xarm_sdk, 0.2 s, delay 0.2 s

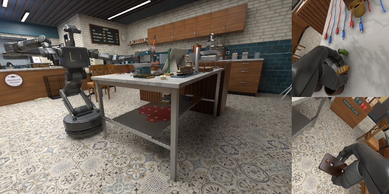R 481 -327 952, 0 0 -100, 100 0 0, 45, tips 15 15 124, 24 75 126, 6 76 125, -10 42 56, -22 42 51. L 500 684 816, -1 0 -100, 42 -91 0, 30, tips 15 -25 124, 24 -69 125, 6 -70 125, -10 -40 66, -21 -39 60. Base. Camera 1785 -657 934, -64 72 -27, 76 65 -4
right.set_servo_cartesian([481.1, -327.2, 951.6, -180.0, 0.2, 90.1])
right.set_gripper_position(400)
right.move_thumb(15.4, 15.3, 124.4)
right.move_index(24.3, 75.2, 125.7)
right.move_middle(6.4, 75.7, 125.3)
right.move_ring(-9.8, 42.4, 55.8)
right.move_little(-22.0, 41.6, 50.8)
left.set_servo_cartesian([499.9, 683.8, 816.1, -179.7, 0.3, 25.1])
left.set_gripper_position(265)
left.move_thumb(15.2, -24.5, 124.0)
left.move_index(23.6, -69.2, 125.2)
left.move_middle(6.4, -69.7, 125.4)
left.move_ring(-9.6, -40.4, 66.3)
left.move_little(-21.4, -39.1, 59.9)
base.move(0.0, 0.0, 0.0)

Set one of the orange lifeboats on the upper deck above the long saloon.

right.set_servo_cartesian([481.1, -327.1, 951.8, -180.0, 0.2, 90.1])
right.set_gripper_position(272)
right.move_thumb(15.9, 28.0, 122.5)
right.move_index(23.8, 69.9, 124.2)
right.move_middle(5.8, 70.0, 123.2)
right.move_ring(-9.9, 41.9, 56.1)
right.move_little(-21.6, 41.6, 50.8)
left.set_servo_cartesian([499.6, 683.9, 816.3, -179.8, 0.3, 25.1])
left.set_gripper_position(180)
left.move_thumb(15.3, -28.5, 124.0)
left.move_index(23.6, -65.2, 125.2)
left.move_middle(6.4, -63.6, 125.5)
left.move_ring(-9.6, -40.5, 66.5)
left.move_little(-20.9, -39.1, 60.3)
base.move(-0.2, -0.1, 0.0)
